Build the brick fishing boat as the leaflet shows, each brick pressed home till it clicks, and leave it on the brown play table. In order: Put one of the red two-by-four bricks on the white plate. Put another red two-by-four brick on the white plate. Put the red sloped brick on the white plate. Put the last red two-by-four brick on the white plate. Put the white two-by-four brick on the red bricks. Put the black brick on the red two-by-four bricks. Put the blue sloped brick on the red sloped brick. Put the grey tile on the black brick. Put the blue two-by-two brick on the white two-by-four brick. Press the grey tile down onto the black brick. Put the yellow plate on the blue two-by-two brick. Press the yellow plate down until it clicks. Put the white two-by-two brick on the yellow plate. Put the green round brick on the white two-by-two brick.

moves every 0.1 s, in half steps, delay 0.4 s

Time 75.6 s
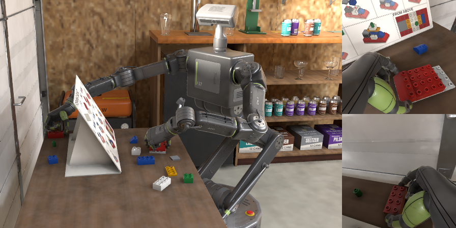C518 R380660660514570430402500480040t515510624i515586625m506544574r490540566l478539559e443620761 L489658624501585553600500497039t515490624i515417626m506455563r490457556l478458551e581635621

Rm500500497r500500497l501501497 L503504501
Rt501515499m500500497r500500497
Rm500500497r500500497l501500498
Rm500500497r500500497l500500498 L501504502
hold
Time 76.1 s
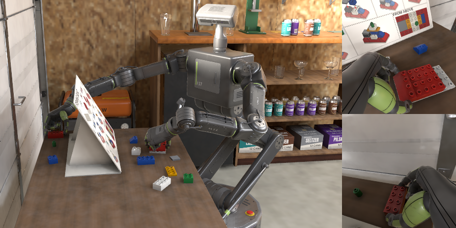C518 R380660660514570430402500480038t515511624i515585625m506544571r490540563l479539557e443620761 L489658624501585553600500497039t515490625i515417626m506455563r490457556l478458551e581635621

Rm500500497r500501497l500500498 L503506501t501480498i501519498
L501512504t502466494i503532493m500500501r499500501l500501501
Rm500500497r500501498l500501498 L501520504t504456488i505542487
L501526504
Rm500501498r500501498 L503530508t502455487i502542487m500500499r500499499l500499500
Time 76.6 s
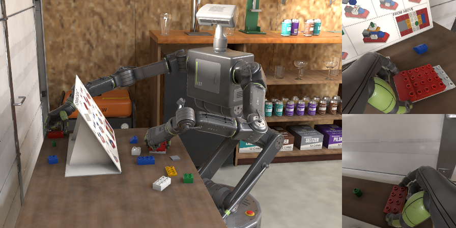C518 R380660660514570430402500480038t515511625i515585625m506544567r490540560l479540554e443620761 L489658624501585553600500497039t515490625i515417626m506455563r490457556l478458551e581635622

L504526516i498542486
Rm500501499r499501499l500501499 L502526518
hold
hold
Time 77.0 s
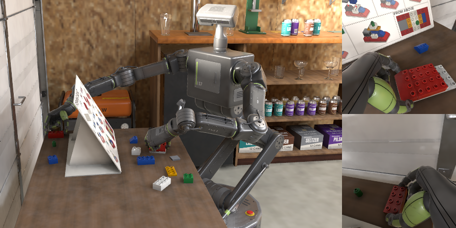C518 R380660660514570430402500480038t515511625i515585625m506544564r490541558l478541552e443620760 L489659624500585553600501498038t518490625i522419626m506455564r489457557l478459552e581636622

L504526505
L504524500
L504518500
L504508500
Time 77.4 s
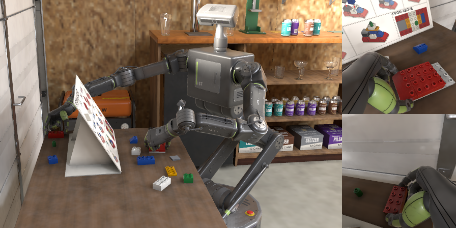C518 R380660660514570430402500480039t515511625i515585625m506545563r490542556l478542551e443620760 L489659625499585553600502498038t518489624i514418625m506455563r490457556l478458551e581637622

L504504500
L503500501
hold
hold
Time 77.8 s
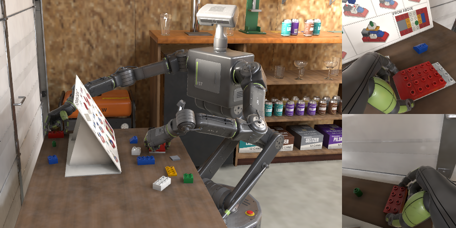C518 R380660661514569429402500480039t515511625i515585625m506545563r490542556l478542551e443620761 L489659624500584554600502497038t519489624i515418625m506455563r490457556l478458551e580636622

R498480522500504500500 L504500500t501466493i504533493
R496462546500510500500 L504498500t500488499i501512499
R501454572500520500500 Lt500501500i500499500
R511458588500530500500t500515498i502485499r500501499 L503494501t500503500i500497500
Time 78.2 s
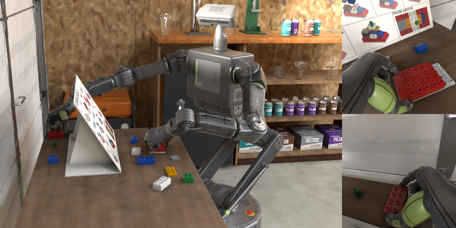C518 R380660660514570430402500480039t515511625i515585625m506545563r490542556l478542551e443620761 L489659624501585553600501497038t517490624i514418625m506455563r490457556l478458551e580636622

R522470601500536500500 L503476497500496500500t501505500i500496500
R532482605498536501500 L503454490498490501500t500516499i501484500m500501505r500502503l501502503
R545492605498534501500 L508454463498478501500t499515499i501484500m500501506r500501503l500501503
R554498600499532498500e522494588 L511470436500468500500t498509500i500491500m500500507r500501505l501502505
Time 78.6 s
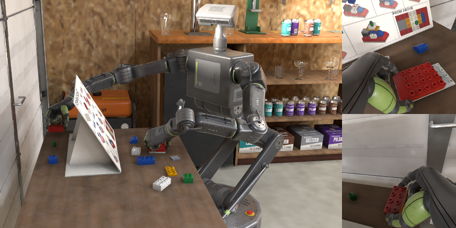C518 R379653671507570429400500491039t515511625i515585625m506545563r490542556l478542551e441617777 L489659624501585553600500497041t517491624i514416625m506455563r490457556l478458551e581636622

R569502588499530498500e522488577 L515488418500464500500m500500506r500501503l500500503
R581502575500526500500e521488563 L513496414498464501500t499498500i500502500m500500505r500503504
R597504549500522500500 L515500413497462499500t500498500r500502504l500500502
R608504522499520498500 L513500414497462499500t500499500m500500502
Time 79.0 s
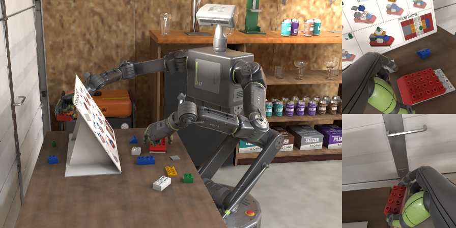C518 R386650694487569429401499517039t515511624i516585626m506545563r490543556l478542551e445617798 L490651619495585552600501509063t516506624i515400625m506456568r490458559l478459554e584633620

R612504493501516497500 L513502414500462500500
R612502474501512497500 L513502414500462500500r500499502l501500501e511486494
R608502458501508497500 L514500416497462499500
R605502449502504499500e485542407 L512498417497462499500
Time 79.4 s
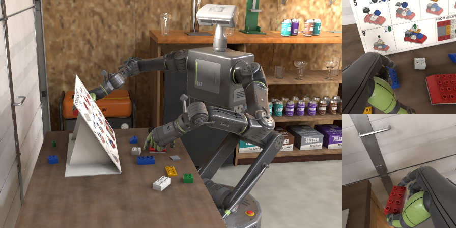C518 R404650707474569432406500535039t515511624i516585626m506545563r490543556l478542551e448616807 L492651600481585549593500536061t515505624i515402625m506456573r490461564l478460557e588630618

R603502443e490540397 L512500417498464501500l500501501
R599500438500496500500e497538394 L512500417498464501500
R595500435499492498500e504534396 L511498419497464499500
R594498436500488500500e509528398 L510500424497464499500
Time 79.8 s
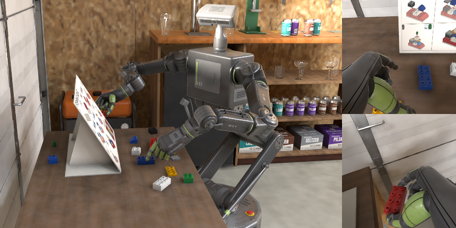C518 R429651700469569435410500543039t515511624i516585626m506545563r490543556l478542551e445624793 L494652579468586540577499563061t515505624i515401625m506456574r490460566l479460559e589628617

R589496435500484500500e515522403 L508498435497470499500
R587496434500480500500t502515499i500485499e520518410 L508498452499476498500
R586498432502478499500e522512415 L504496475500486500500
R584498433502476499500e526508420 L502496493
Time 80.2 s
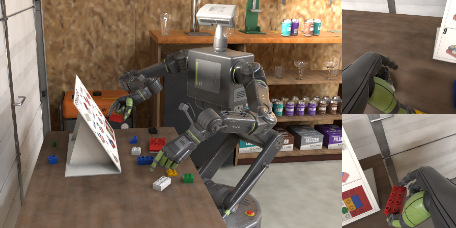C518 R447651688472569434408501540039t515511624i516585626m506545563r490543556l478542551e446632770 L496652563460586531561500579061t515505624i515401625m506456574r490460566l478461560e585625616

R583498431499472498500e528506430
R581500432499472498500e527502435
R576500436500472500500e527500441
R570504442500474500500e523502453
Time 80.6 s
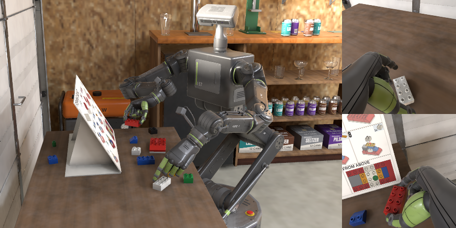C518 R466650674481570431403500526039t515511624i515585625m506545563r490543556l478542551e451634751 L497652554456586525549499587061t515505624i515401625m506456574r490460566l478461560e583623616

R549516459498480501500e519506472
R528524477498486501500e512510491
R512520491e504508500
R504506500499498498500
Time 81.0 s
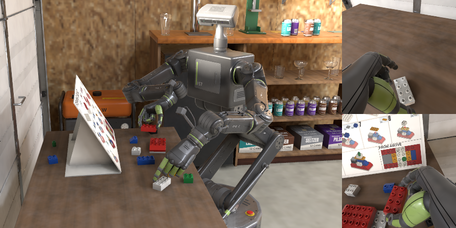C518 R484651659496570429400500506039t516511625i515585625m506545563r490543556l478542551e457635738 L497653553456586525549500587061t515505624i515401625m506456574r490460566l478461560e583623616

hold
R499498503
L501500502t500495500i500506500
R500502500 L499512503t500494500
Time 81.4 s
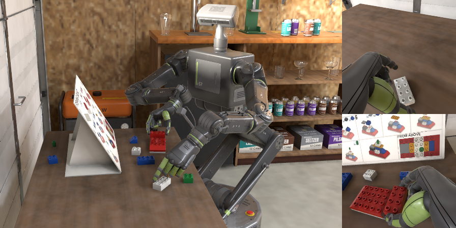C518 R490655654502570428400500498039t516511625i515585625m506545563r490543556l478542551e458636737 L497652554456586525549500587061t515505624i515401625m506456574r490460566l478461560e583623616

R502504495 L498526505i500506500
R505506492t500515498i502485499 L498532505t500495500i500506500
R505506492498498501500 L499530503t500494500i500506500
R500506496 L499518503i500506500
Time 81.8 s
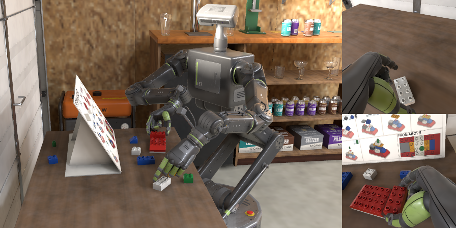C518 R490655654502570428400501498039t516511625i515585625m506545563r490543556l478542551e458636737 L497653553456586525549500587057t515502624i515405625m506456574r490460566l478461560e583624616

R498504501 L500504504497498499500t500495500i500506500
R499502503 Lt500495500i500506500
R503500501 L501496504500500500500t500495500i500506500
R501500502 Lt500498500i500503500
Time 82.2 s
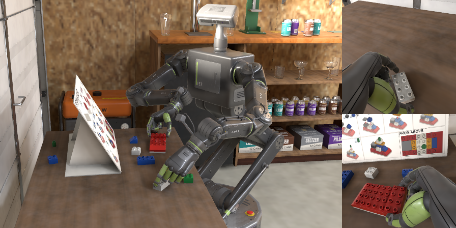C518 R491657652503569428400501497039t515511624i515585625m506545563r490543556l478542551e459637736 L497660554456586525549499587046t515496624i515413625m506456574r490460566l478461560e582626617

R499500503 Lt500492500i501508500m500500498r500500498l501500499
R499500503 Lt500487499i501513499m500500497r500500497l501500497
R501500502 Lt501485499i502514499m500500497
R501502502 Lt501484499i501515498m500500497r500500497l501500497
